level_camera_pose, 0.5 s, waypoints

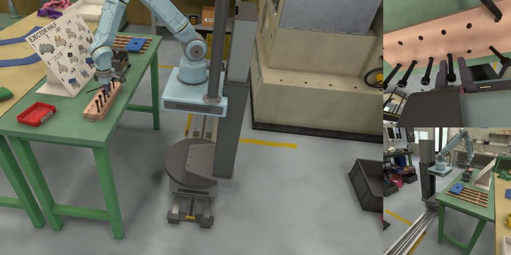R -359 714 1119, -1 100 1, 13 -1 99, 19. Base. Camera 1597, 3 63 78, 100 -4 0
R410679530499600501513499599019 B500500500

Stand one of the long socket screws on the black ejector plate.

R410679530500600500513500599000
